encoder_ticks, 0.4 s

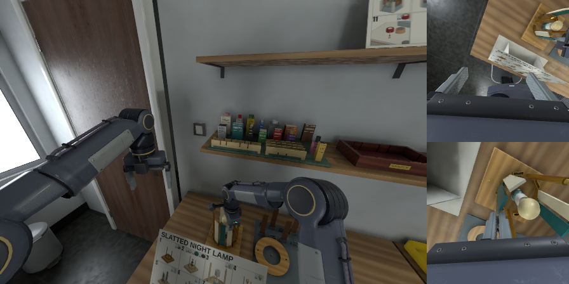R joints -14 43 1 89 -25 56 -69, 508 -106 949, 0 0 -100, 99 16 0, 4. L joints -20 19 1 63 -20 104 17, 457 186 1260, 0 0 -100, 0 -100 0, 110. Torso joints 545. Base. Camera 65 -5 1593, 91 -5 -41, -5 -100 0
1892,2533,2063,3064,1766,2683,1261,4,1821,2268,2059,2767,1825,3232,2244,110,545,0,0,2048

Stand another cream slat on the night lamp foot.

1890,2535,2063,3061,1767,2686,1262,17,1821,2268,2059,2767,1825,3232,2243,110,545,0,0,2048
